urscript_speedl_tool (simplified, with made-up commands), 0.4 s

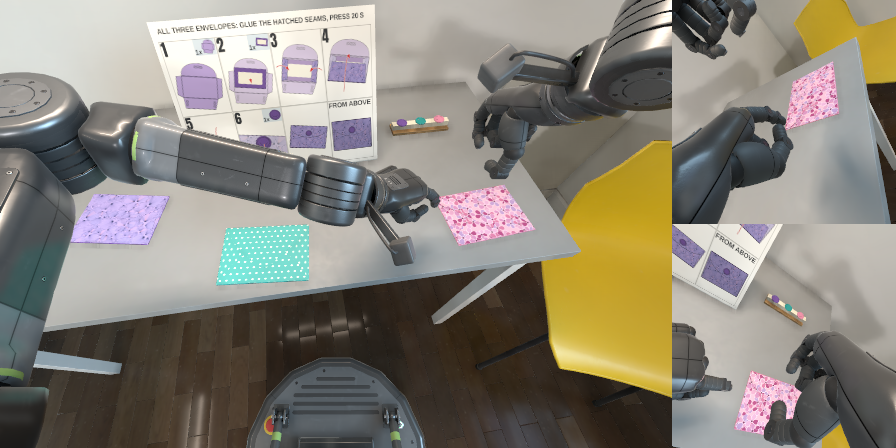R 219 302 301, 0 100 -8, 0 8 100, 21, tips 17 22 107, 17 72 108, 6 44 74, -10 40 66, -21 39 60. L 119 418 273, 17 98 12, -80 21 -57, 0, tips 32 -78 95, 29 -110 121, 6 -40 64, -10 -37 59, -22 -37 55. Base. Head 0 49. Camera 493, 0 85 53, 100 0 0

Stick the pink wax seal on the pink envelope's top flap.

right: speedl(in_tool([0.000, 0.001, 0.000, 0.00, 0.00, 0.00]), a=5)
right: rq_move(199)
right: set_thumb([0.000, 0.000, 0.000])
right: set_index([0.000, 0.000, 0.000])
right: set_middle([0.000, 0.000, 0.000])
right: set_ring([0.000, 0.000, 0.000])
right: set_little([0.000, 0.000, 0.000])
left: speedl(in_tool([-0.001, 0.001, 0.000, 0.00, 0.00, 0.00]), a=5)
left: rq_move(255)
left: set_thumb([0.000, 0.000, 0.000])
left: set_index([0.000, 0.000, 0.000])
left: set_middle([0.000, 0.000, 0.000])
left: set_ring([0.000, 0.000, 0.000])
left: set_little([0.000, 0.000, 0.000])
set_base([0.038, -0.154, -0.002])
set_head([0.00, 0.00])
